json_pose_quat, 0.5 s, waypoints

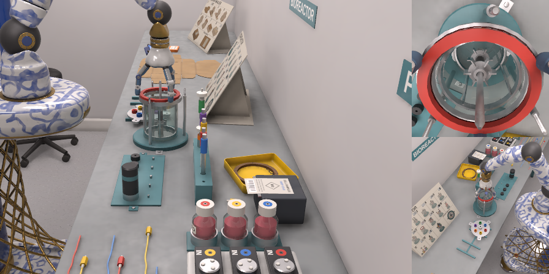R 442 139 172, 0 0 -100, 99 12 0, 126, tips 0 -72 147, 60 34 147, -61 35 147. Base. Camera 705 -1297 668, -7 91 -41, 100 9 3
{"arm": {"position": [0.442, 0.139, 0.172], "rotation": [0.001, 0.662, 0.750, 0.000], "gripper": 0.126, "thumb": [0.000, -0.072, 0.147], "index": [0.060, 0.034, 0.147], "middle": [-0.061, 0.035, 0.147]}, "base": [0.000, 0.000, 0.000]}

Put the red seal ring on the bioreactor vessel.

{"arm": {"position": [0.442, 0.139, 0.171], "rotation": [0.004, 0.663, 0.749, 0.001], "gripper": 0.140, "thumb": [0.000, -0.078, 0.147], "index": [0.067, 0.039, 0.146], "middle": [-0.067, 0.039, 0.147]}}
